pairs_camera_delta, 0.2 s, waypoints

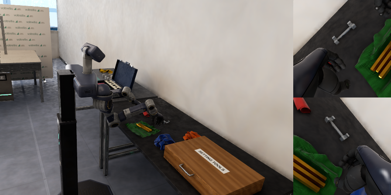R 71 220 1942, -8 93 35, 64 -22 73, 30, tips 15 24 124, 21 69 125, 4 69 125, -13 70 122, -28 72 109. L -79 142 2088, -8 93 35, -92 7 -39, 30, tips 15 -25 124, 21 -69 125, 4 -70 125, -13 -70 121, -28 -72 109. Base. Camera 1799, 8 -93 -35

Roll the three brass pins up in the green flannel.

R: position x=+5 y=+6 z=+1 rotation rx=+0.0 ry=-1.0 rz=-0.3 grip=+1 thumb thumb_x=+0 thumb_y=-1 thumb_z=+0 index index_x=+0 index_y=+0 index_z=+0 middle middle_x=+0 middle_y=+0 middle_z=-1 ring ring_x=+0 ring_y=+0 ring_z=+0 little little_x=+0 little_y=+0 little_z=+0 | L: position x=+10 y=+15 z=-7 rotation rx=+0.0 ry=-1.0 rz=-0.3 thumb thumb_x=+0 thumb_y=+0 thumb_z=+0 index index_x=+0 index_y=+0 index_z=+0 middle middle_x=+0 middle_y=+0 middle_z=+0 ring ring_x=+0 ring_y=+0 ring_z=+0 little little_x=+0 little_y=+0 little_z=+0 | base forward=+0 left=+0 turn_left=+0.0
